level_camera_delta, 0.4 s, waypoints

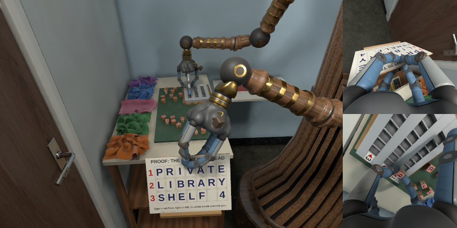R 60 647 1311, 0 100 -1, -100 0 0, 19, tips 0 -19 179, 139 0 164, 0 19 179, -139 0 164. L 11 456 433, -50 76 -41, -61 -65 -46, 4, tips 0 11 175, 11 0 175, -1 -12 176, -11 -1 175. Base. Camera 1484, -5 55 83, 100 8 0

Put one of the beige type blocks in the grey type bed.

R500500500500500500505t500497500i501500499m500503500r499500499 L500499500500500500496t496478484i467482472m511537468r535511471 B500500500
